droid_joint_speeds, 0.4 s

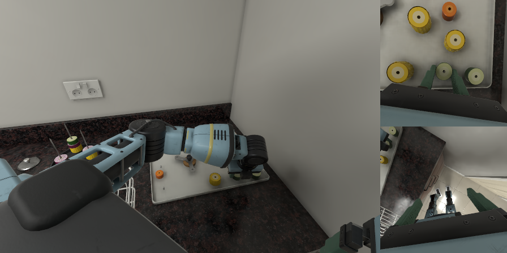R joints 170 19 -133 136 135 -48 75, 261 -111 276, 18 0 -98, 0 -100 0, 110. L joints 80 23 -89 80 56 -84 -82, 550 154 23, 29 21 -93, 60 -80 0, 37. Torso joints 522. Base. Head 35 34. Camera 77 51 554, 68 47 -56, 57 -82 0

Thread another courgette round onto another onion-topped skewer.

[0.00, -0.01, 0.00, 0.00, 0.00, 0.00, 0.00, 0.00, 0.15, 0.34, 0.11, 0.47, 0.13, -0.23, 0.01, 1.00, 0.000, 0.000, 0.000, 0.000, 0.00, 0.00]
